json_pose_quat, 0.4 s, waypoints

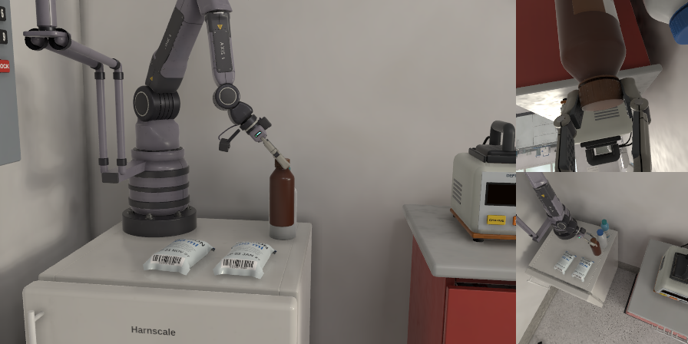R 354 -137 216, 65 13 -75, -19 98 0, 34. Camera 484 -1396 406, -15 97 -17, 99 15 0
{"arm": {"position": [0.354, -0.137, 0.216], "rotation": [0.354, -0.089, 0.930, 0.036], "gripper": 0.034}}

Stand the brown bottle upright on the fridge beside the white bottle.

{"arm": {"position": [0.337, -0.129, 0.183], "rotation": [0.351, -0.153, 0.922, 0.061], "gripper": 0.000}}
